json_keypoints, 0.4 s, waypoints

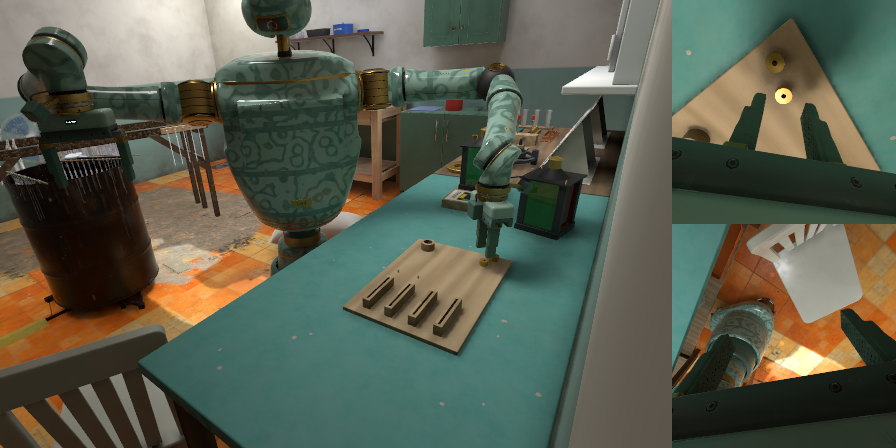R 403 -395 293, 0 0 -100, 0 -100 0, 110. L 464 389 59, 0 -1 -100, 100 -9 0, 38. Base. Camera 1161 -57 477, -90 14 -41, 17 98 -6
{"right": {"points": [403.4, -395.2, 413.2, 403.3, -330.2, 293.2, 403.2, -460.2, 293.1]}, "left": {"points": [464.1, 390.2, 179.0, 492.9, 386.8, 59.0, 435.4, 392.1, 58.9]}, "base": [0.0, 0.0, 0.000]}

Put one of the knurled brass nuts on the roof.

{"right": {"points": [403.5, -395.1, 413.1, 403.4, -330.0, 293.1, 403.4, -460.0, 293.1]}, "left": {"points": [463.4, 390.6, 145.2, 492.2, 387.2, 25.2, 434.7, 392.5, 25.2]}, "base": [0.1, -0.1, 0.000]}
